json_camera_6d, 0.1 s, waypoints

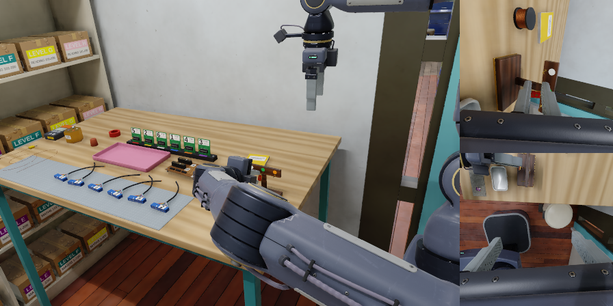R 206 -135 828, 7 90 44, 36 -43 83, 110. L 67 66 939, 50 1 86, 16 -98 -8, 15. Camera 549, -7 -90 -44
{"right": {"position": [0.206, -0.135, 0.828], "rotation": [-0.930, -0.098, 0.354, 0.360, -0.430, 0.828], "gripper": 0.110}, "left": {"position": [0.067, 0.066, 0.939], "rotation": [-0.851, -0.174, 0.496, 0.155, -0.985, -0.080], "gripper": 0.015}}

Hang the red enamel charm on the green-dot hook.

{"right": {"position": [0.207, -0.135, 0.828], "rotation": [-0.930, -0.099, 0.354, 0.360, -0.431, 0.827], "gripper": 0.110}, "left": {"position": [0.067, 0.067, 0.941], "rotation": [-0.851, -0.177, 0.494, 0.165, -0.984, -0.068], "gripper": 0.013}}
